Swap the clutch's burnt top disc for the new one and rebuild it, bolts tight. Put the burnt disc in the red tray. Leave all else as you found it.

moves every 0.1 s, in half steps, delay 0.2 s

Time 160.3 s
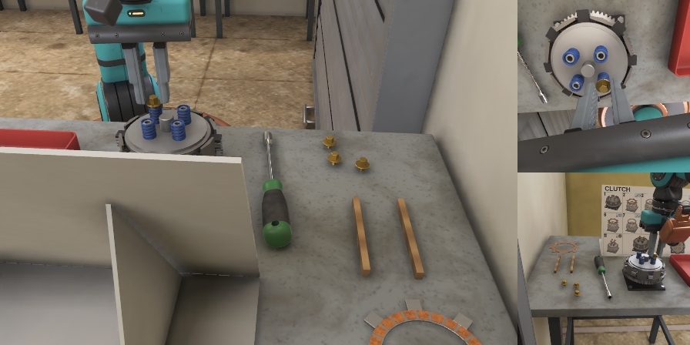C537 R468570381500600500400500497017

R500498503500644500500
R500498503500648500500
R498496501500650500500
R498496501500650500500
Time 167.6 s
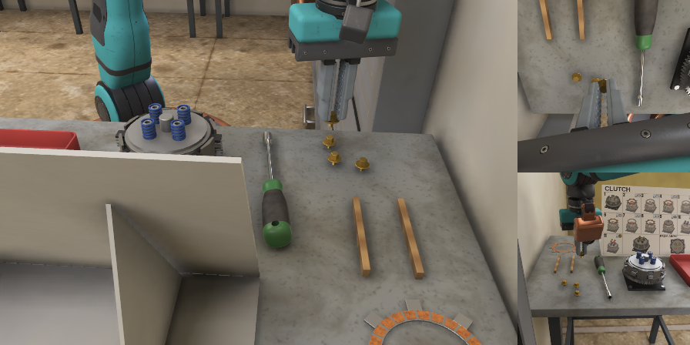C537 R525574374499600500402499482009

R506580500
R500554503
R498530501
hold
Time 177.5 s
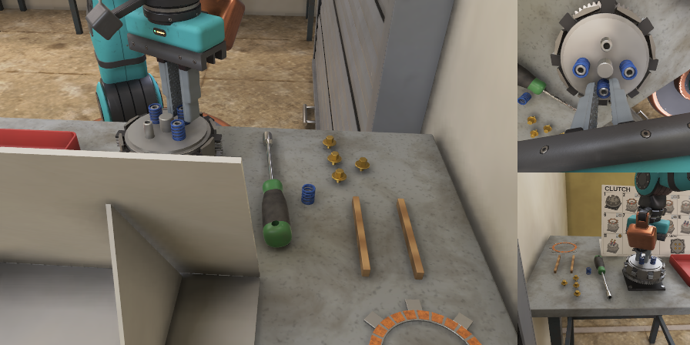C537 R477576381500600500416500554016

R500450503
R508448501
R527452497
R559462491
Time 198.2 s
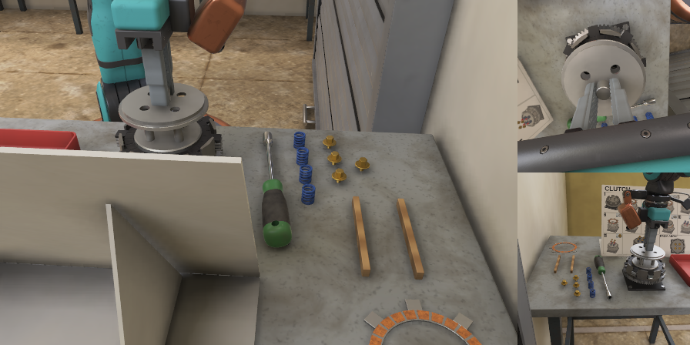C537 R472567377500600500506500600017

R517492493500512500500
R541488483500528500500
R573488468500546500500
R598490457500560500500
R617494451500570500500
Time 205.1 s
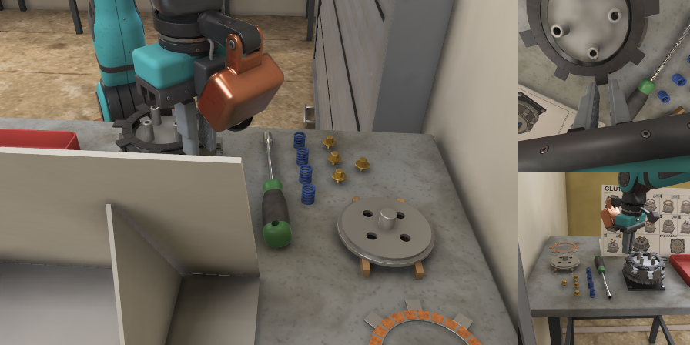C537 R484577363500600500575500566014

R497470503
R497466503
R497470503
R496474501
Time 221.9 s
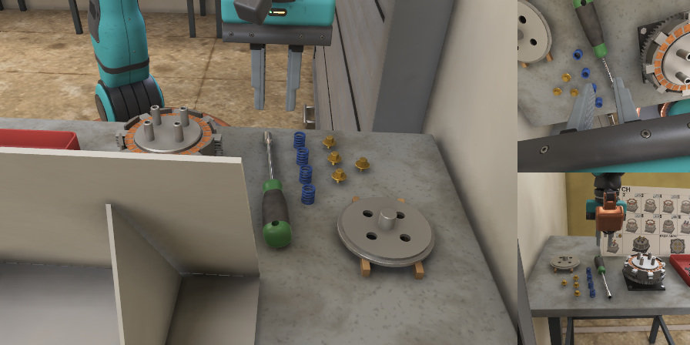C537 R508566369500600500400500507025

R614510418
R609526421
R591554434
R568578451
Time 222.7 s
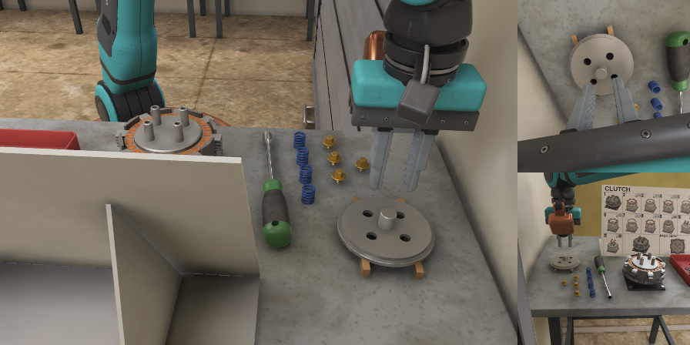C537 R537579348500600500400500507025

hold
hold
hold
hold
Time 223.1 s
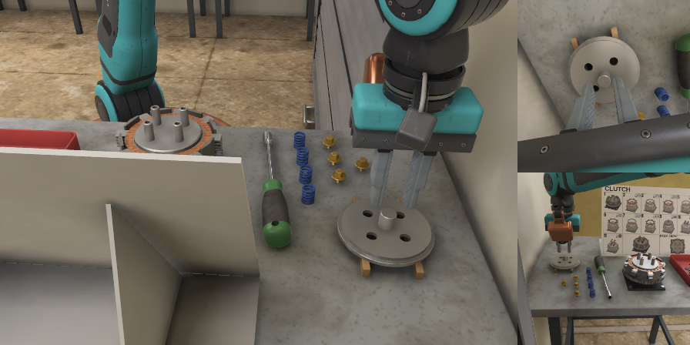C537 R538583348500600500400500507025

R498512501
R498528501
R498538501
R498538501
R497526503
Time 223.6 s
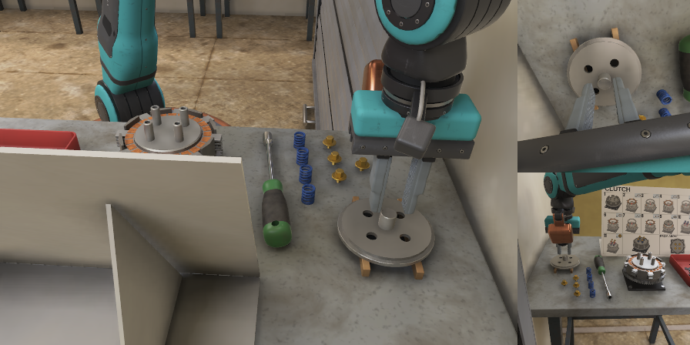C537 R538585347500600500400500507025

R498514501
hold
hold
R497498503500500500476
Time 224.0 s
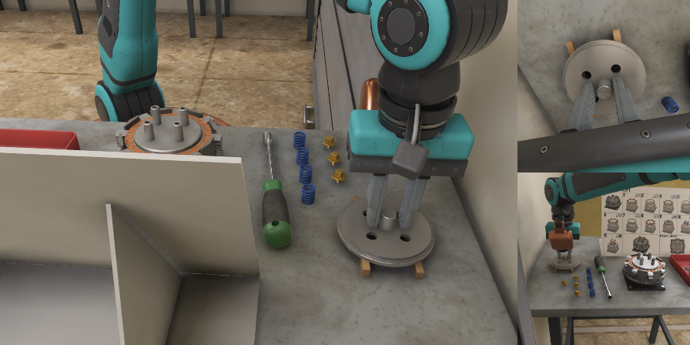C537 R538590347500600500400500507025

hold
hold
hold
hold
hold
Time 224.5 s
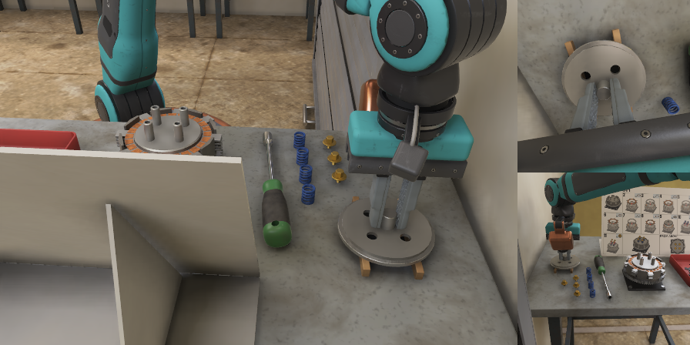C537 R538591347500600500400500507017

R498474501
R497446503
R493408504
R484382509
R458380519
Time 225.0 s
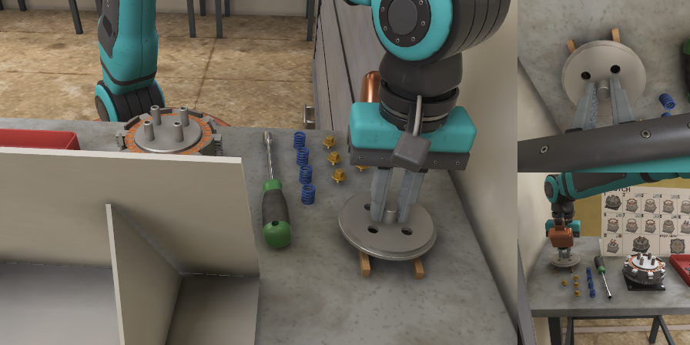C537 R538587348500600500400500507017

R429392531
R398424544
R379454556
R369478560
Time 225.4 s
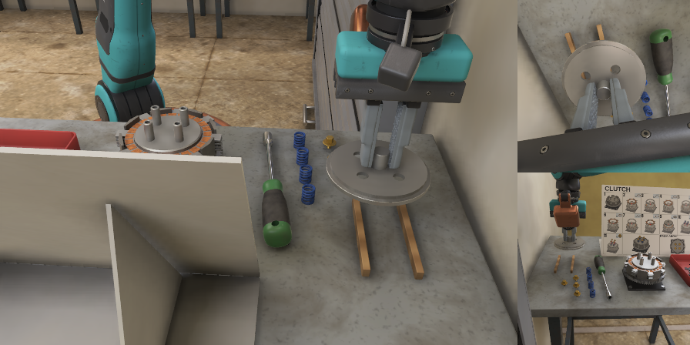C537 R531569350500600500400500507017

R363490562
R361494563
R361496563
R361496563
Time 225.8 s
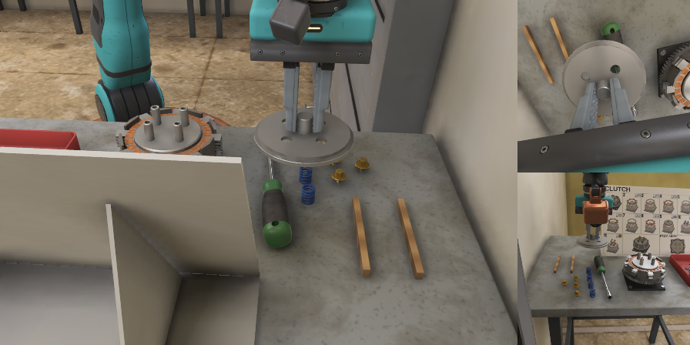C537 R511566359501600500400501507017

R361498563
R364500561
R373504558
R398510547
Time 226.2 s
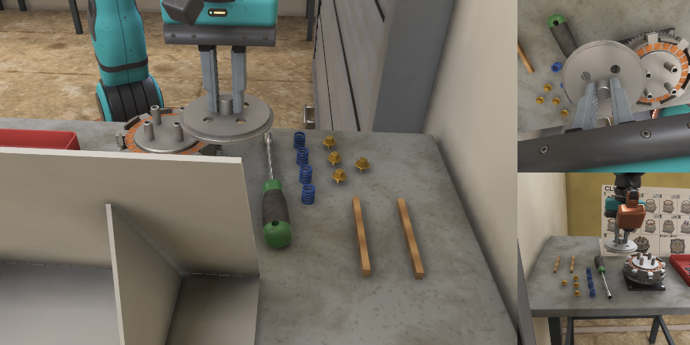C537 R489566369501600500400501507017

R426516533
R456514520
hold
hold
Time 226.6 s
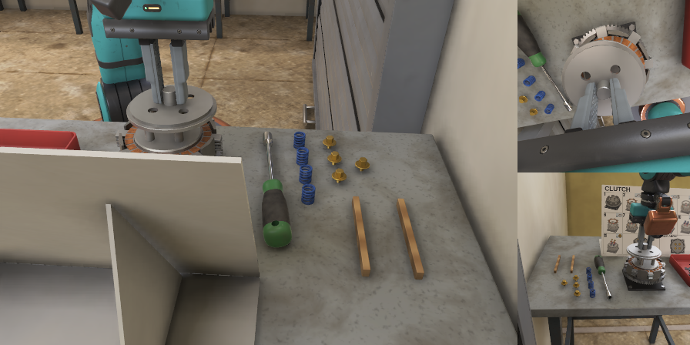C537 R474568376501600500400501507017

R497498503500498500500
hold
hold
hold
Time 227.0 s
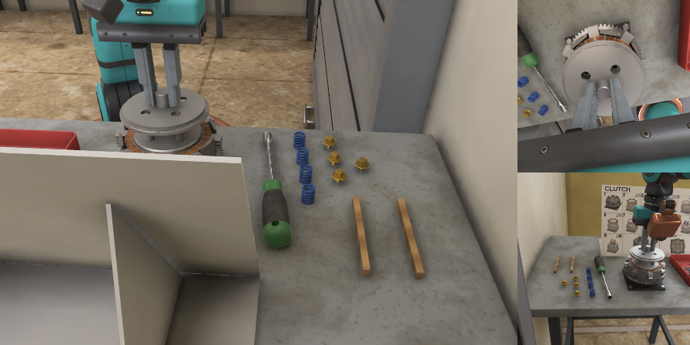C537 R472569377500600500400500506017

R498500501
R498504501
R498512501
R498520501
R500526503
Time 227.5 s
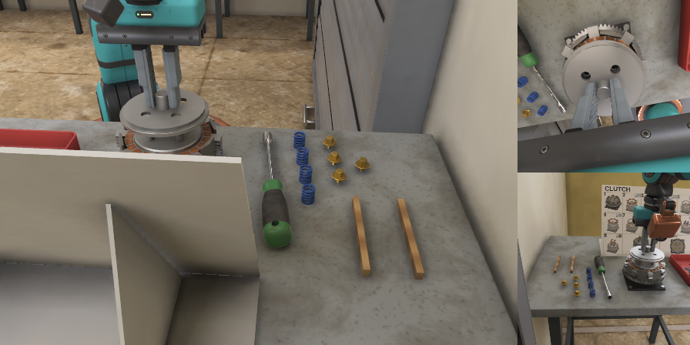C537 R472569376500600500400500506017

R500528503
R500528503
R498526501
R498518501
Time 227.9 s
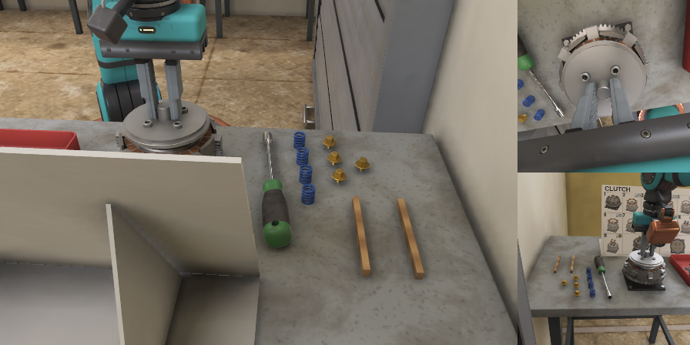C537 R472573377500600500400500506017

hold
hold
hold
hold
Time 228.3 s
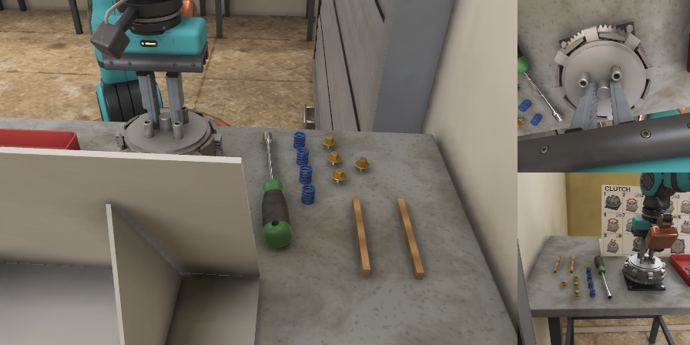C537 R472577377500600500400500506017

R498498501500500500510
R498498501500500500507
hold
hold
R500486503
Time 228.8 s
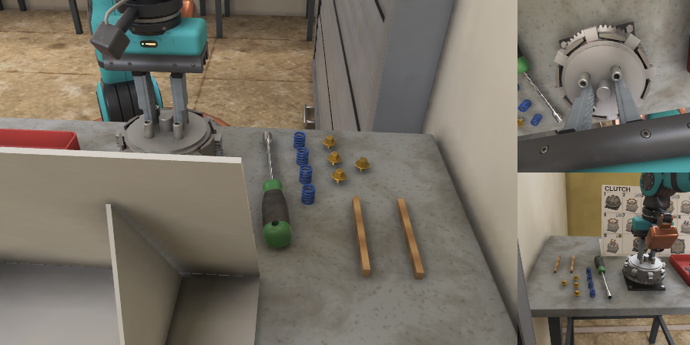C537 R472577376500600500400500506025

R500462503
R519444510500504500500
R554438525500510500500
R591448540500514500500
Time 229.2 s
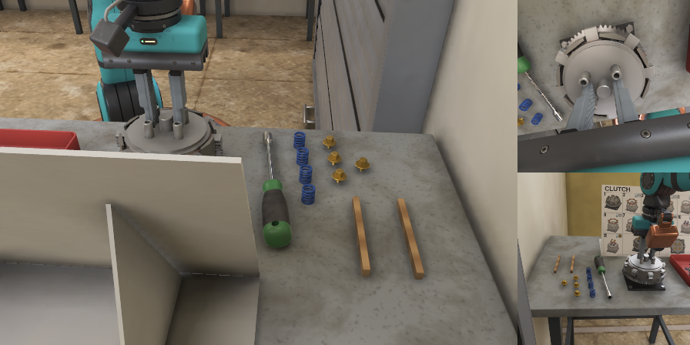C537 R472575376500600500400500506024

R617466551500516500500
R630482556500516500500
R637492558500518500500
R635508560499518498500
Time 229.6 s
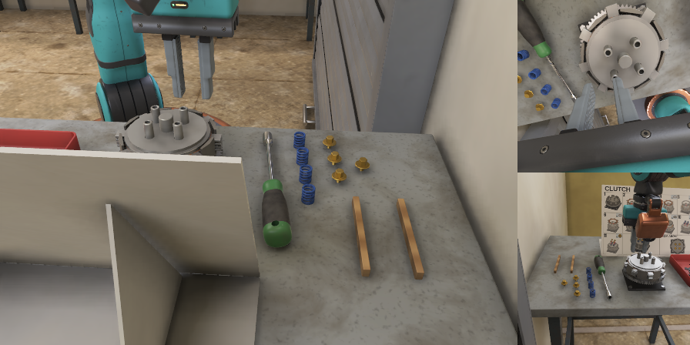C537 R481568380500600500401500511024

R631530558499518498500
R612560551500518497500
R584590538502516499500
R554600525502514499500
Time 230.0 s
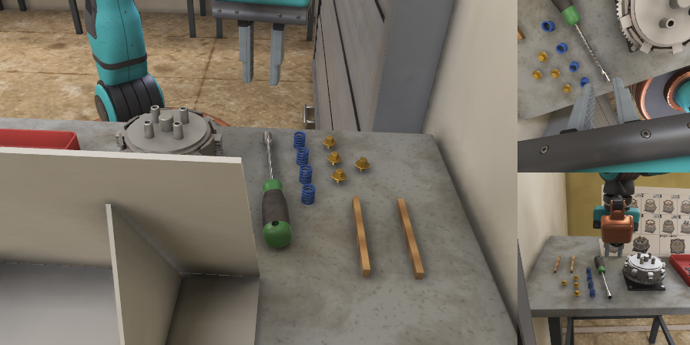C537 R504568390499600499402499522024

R529592515502512499500
R512566508500508497500
R502536506
R498516504
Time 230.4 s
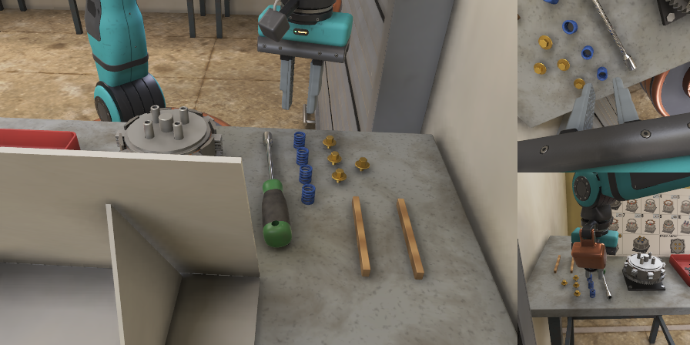C537 R516582394499600500404499530024

hold
hold
hold
hold
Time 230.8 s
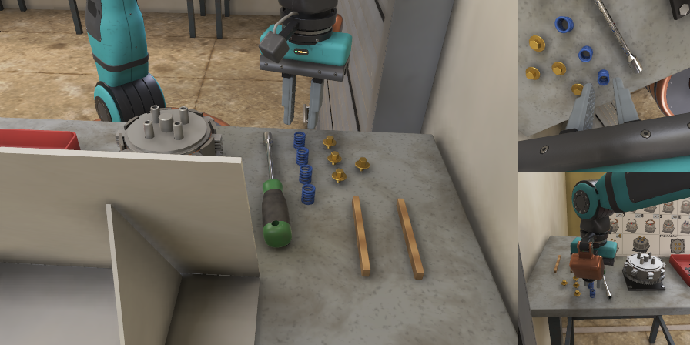C537 R516587395500600500405500531024

R498512501
R499528498
R499538498
R500538500
R498528501
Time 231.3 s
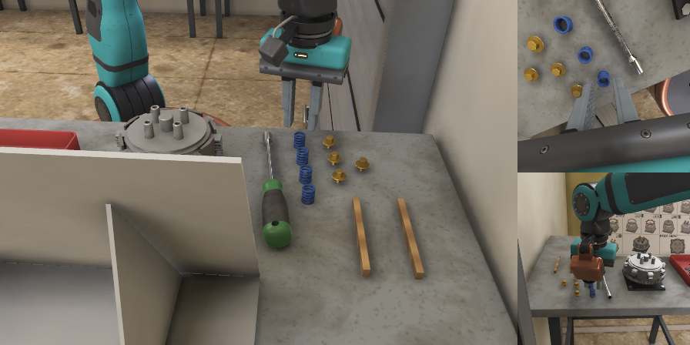C537 R516589395500600500405500531024

R497516503
hold
hold
hold
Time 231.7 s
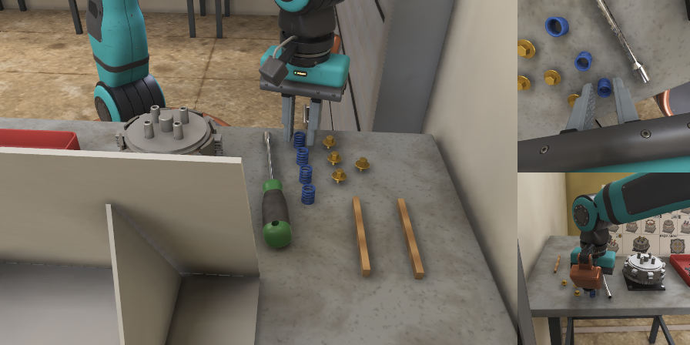C537 R516594395500600500405500531024

R498498501500502500476
hold
hold
hold
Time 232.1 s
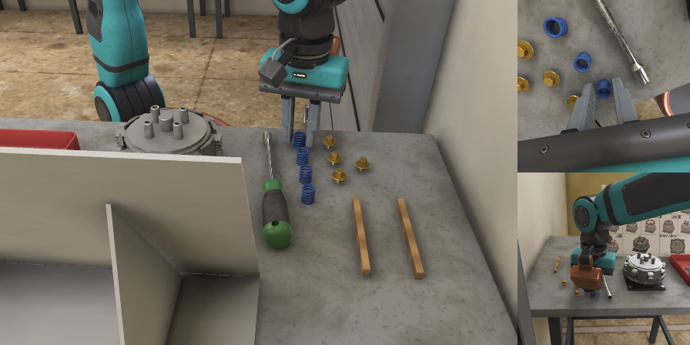C537 R516595395500600500405500532016

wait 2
R500474503
R498448501500502500500
R494412500500506500500
R487388498500510500500
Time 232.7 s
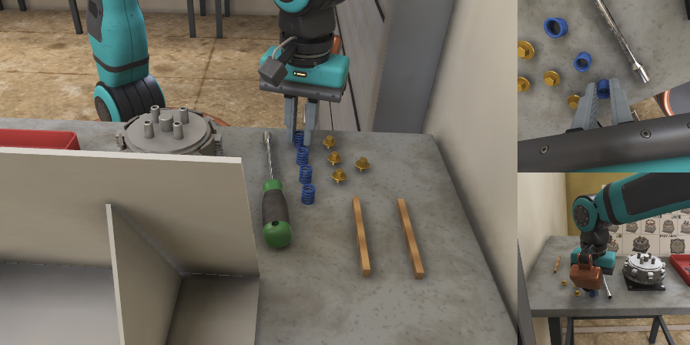C537 R516593395500600500405500532016

R469376490500512500500
R450378480500514500500
R423402467500514500500
R397432455500514500500
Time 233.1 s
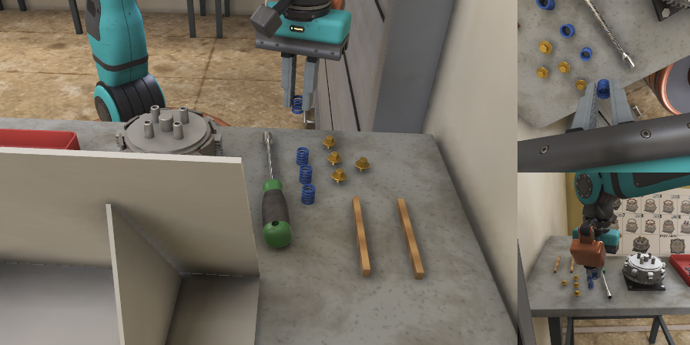C537 R514577394500600500407500537016

R380462448498514501500
R370480444498512501500
R366492442498512501500
R365498440498514501500
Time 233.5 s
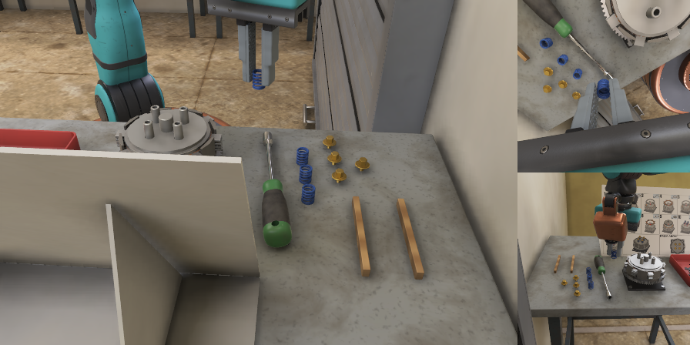C537 R498566386501600500410501544016

R369502442498514501500
R379506447500512503500
R403516460500510503500
R432522472500508503500
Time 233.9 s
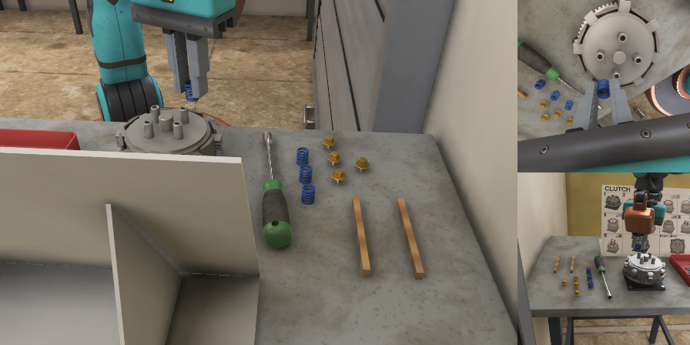C537 R478566377501600500414501550016

R460520485
hold
hold
hold
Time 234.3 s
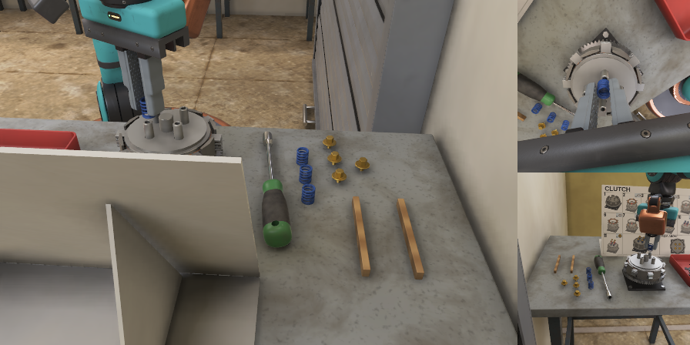C537 R468569372500600500416500554016

hold
R498502501
R500506503
R500514503
R500522503
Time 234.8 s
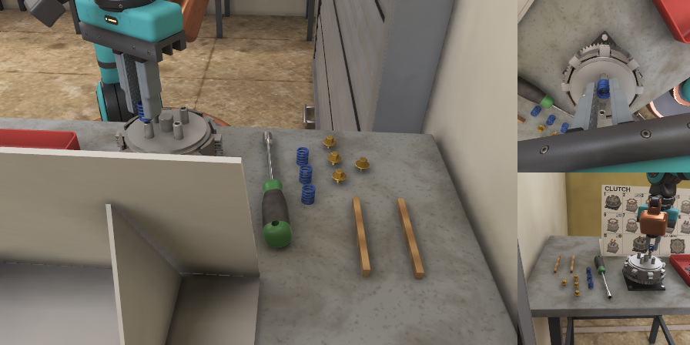C537 R467569372500600500416500554016

R498528501
R498530501
R498522501
hold
